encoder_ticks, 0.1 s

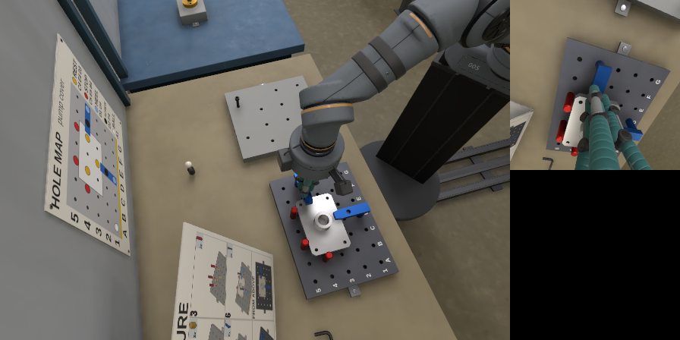R joints -12 38 54 71 -17 65 21, 630 -175 943, 0 0 -100, -91 -41 0, 11. Torso joints 823. Base. Camera 923 -52 1606, -34 -33 -88, -64 77 -4
1913,2485,2660,2855,1850,2784,2291,11,823,0,0,2048

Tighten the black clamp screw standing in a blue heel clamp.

1872,2536,2669,2835,1849,2790,2615,0,823,0,0,2048
